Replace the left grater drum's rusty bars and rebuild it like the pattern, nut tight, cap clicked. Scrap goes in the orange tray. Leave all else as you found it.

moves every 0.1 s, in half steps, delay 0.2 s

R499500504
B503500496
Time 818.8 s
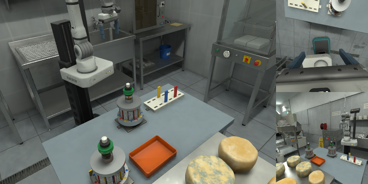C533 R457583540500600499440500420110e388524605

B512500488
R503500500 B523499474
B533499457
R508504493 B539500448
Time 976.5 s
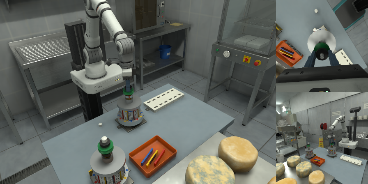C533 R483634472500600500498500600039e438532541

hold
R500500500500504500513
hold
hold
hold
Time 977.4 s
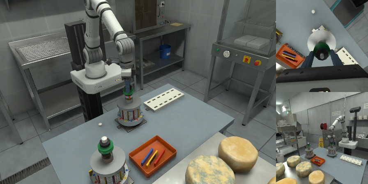C533 R483634472500600500503500600052e438533541

R494444493498476499500
R486462483500454500486
R474484471500438500500
R461502461500428500500
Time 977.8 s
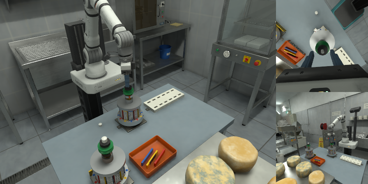C533 R482624470500600499485501599052e436531544

R452522461500422500500
R447538461500422500500
R442550468500422500500
R436560476500422500500
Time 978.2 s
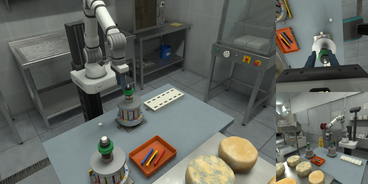C533 R472628462500600499436501576038e434532539

R434572486500422500500
R433580492500422500500
R435590499500422500500
R434596506500420500500
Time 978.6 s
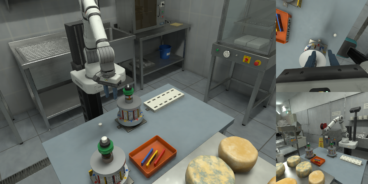C533 R458643458500600500404500529038e431535532

R434602515500420500500
R439602519498422499500
R451598522498426499500
R462588520499434502500
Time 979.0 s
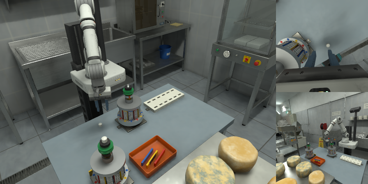C533 R445665460501600500404501471038e428539523

R479570513499456502500
R491552505500476500500
R499528502
hold
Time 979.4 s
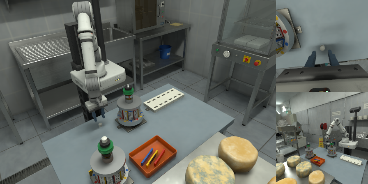C533 R439681463500600500420500440038e428545515

hold
R499498502
R500502500
R498516499
R498532499
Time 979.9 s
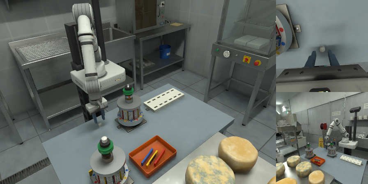C533 R439682463500600500420500440038e428546514

R499540497
R500538500
R500524500
hold
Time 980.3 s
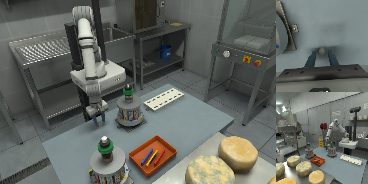C533 R439689463500600500420500440038e429550509

hold
R500498500500500500462
hold
hold
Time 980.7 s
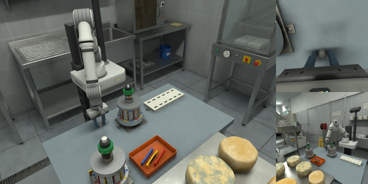C533 R439691463500600500420500440038e429551508

hold
hold
hold
hold
